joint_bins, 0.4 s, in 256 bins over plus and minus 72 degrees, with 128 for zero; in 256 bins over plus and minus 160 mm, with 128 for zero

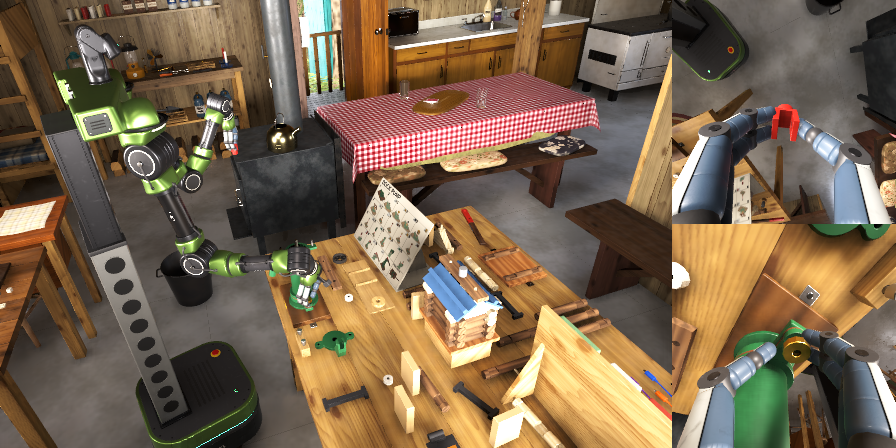R joints 43 4 95 39 -90 117, 426 -445 84, -7 12 -99, -90 -43 1, 28, tips 0 -17 144, 12 28 147, -12 29 148. L joints 14 23 123 -23 -110 -161, 521 369 372, 0 2 -100, 67 74 1, 18, tips 0 18 144, 12 -17 145, -12 -17 145. Torso joints 719. Base. Camera -114 -1600 1190, 42 73 -54, 84 -54 -7

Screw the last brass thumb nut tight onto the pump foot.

135 124 132 129 123 123 45 128 127 128 128 125 127 128 129 128 128 128 129 128 128 128 8 128 128 128 128 128 128 128 128 128 128 128 128 128
